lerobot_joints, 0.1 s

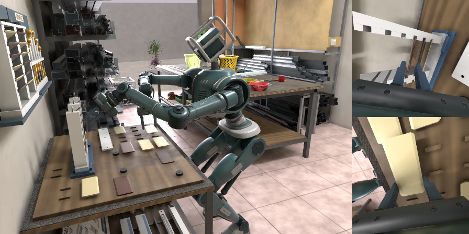R joints 94 28 -93 108 -85 87 -7, 400 -61 59, -2 3 -100, 100 -5 -3, 57. L joints 79 13 -62 73 -152 73 140, 706 57 184, 83 -4 -56, -56 3 -83, 22. Torso joints 181. Base. Camera 704 1266 532, -31 -90 -30, -94 34 -3
{"right_j1.pos": 94.4, "right_j2.pos": 28.2, "right_j3.pos": -93.1, "right_j4.pos": 108.1, "right_j5.pos": -85.0, "right_j6.pos": 86.6, "right_j7.pos": -7.3, "right_grip.pos": 52, "left_j1.pos": 78.5, "left_j2.pos": 13.4, "left_j3.pos": -62.5, "left_j4.pos": 73.4, "left_j5.pos": -151.5, "left_j6.pos": 72.9, "left_j7.pos": 139.8, "left_grip.pos": 20, "t1.pos": 180.9, "forward.pos": 0.0, "left.pos": 0.0, "turn_left.pos": 0.0}

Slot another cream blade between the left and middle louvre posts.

{"right_j1.pos": 92.8, "right_j2.pos": 23.8, "right_j3.pos": -89.7, "right_j4.pos": 91.3, "right_j5.pos": -79.1, "right_j6.pos": 86.8, "right_j7.pos": -11.8, "right_grip.pos": 41, "left_j1.pos": 74.4, "left_j2.pos": 25.4, "left_j3.pos": -61.0, "left_j4.pos": 92.9, "left_j5.pos": -147.9, "left_j6.pos": 72.7, "left_j7.pos": 135.1, "left_grip.pos": 20, "t1.pos": 180.8, "forward.pos": 0.0, "left.pos": 0.3, "turn_left.pos": 0.0}
